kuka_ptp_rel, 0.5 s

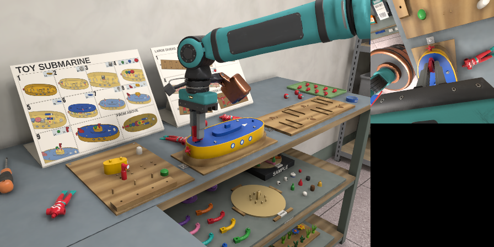R joints 0 5 101 5 77 106, 689 12 82, -6 8 -99, 95 -31 -8, 13. Base. Camera 255 755 460, 50 -78 -38, -84 -54 -1

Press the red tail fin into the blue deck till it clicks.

PTP_REL {A1 -1.26, A2 -0.91, A3 1.72, A4 -3.71, A5 -3.71, A6 2.21}
GRIP(0.4)
